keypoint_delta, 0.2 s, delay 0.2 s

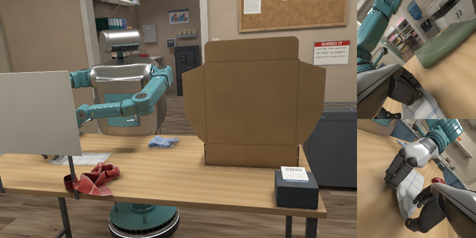R -631 504 1304, 3 100 -1, 97 -4 -23, 40, tips 15 19 124, 22 74 125, 4 75 125. L -591 494 1391, -15 99 3, 98 15 -16, 0, tips 15 -42 123, 21 -57 125, 4 -56 125. Base. Camera 536, -2 27 96, 100 7 0

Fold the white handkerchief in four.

R485507510529503494518493496t500506500i499498500m500498500 L502492497t500495499i500506498m500502499 B500500500
